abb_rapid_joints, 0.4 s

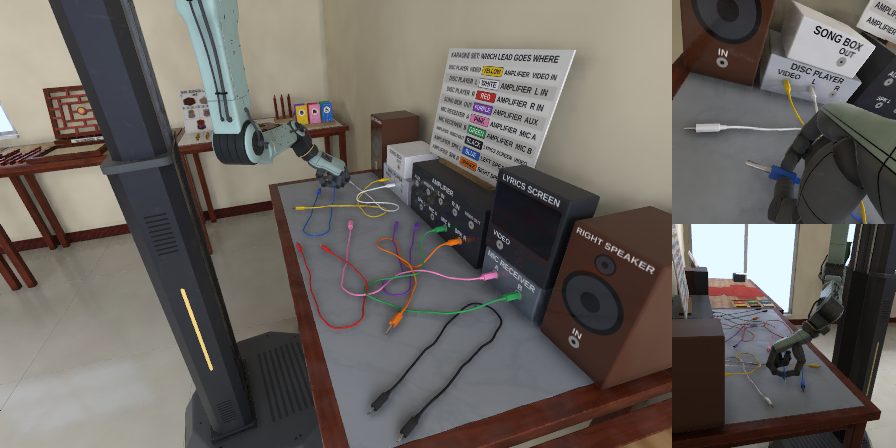R joints -55 -6 91 -37 -74 98, 409 270 823, 10 20 -98, 85 -52 -1, 1, tips 22 41 128, 25 67 130, 8 54 75, -13 52 68. Torso joints 803. Base. Camera 17 -816 1310, 29 82 -49, 93 -37 -6
MoveAbsJ [-55.1,-5.9,91.3,-37.1,-74.0,97.6], vmax, fine, tool0;
g_MoveTo 0.7;
Set_thumb [21.6,41.0,127.6];
Set_index [24.7,67.4,129.7];
Set_middle [8.4,54.2,75.5];
Set_ring [-13.4,52.1,67.6];
Set_torso [802.6];
Set_base [0.0,0.0,0.0];

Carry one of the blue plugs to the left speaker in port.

MoveAbsJ [-48.9,1.6,91.4,-31.7,-87.5,104.8], vmax, fine, tool0;
g_MoveTo 0.5;
Set_thumb [26.1,59.0,118.6];
Set_index [27.7,50.4,119.7];
Set_middle [8.5,54.2,75.4];
Set_ring [-13.4,51.5,67.5];
Set_base [0.1,0.0,0.0];
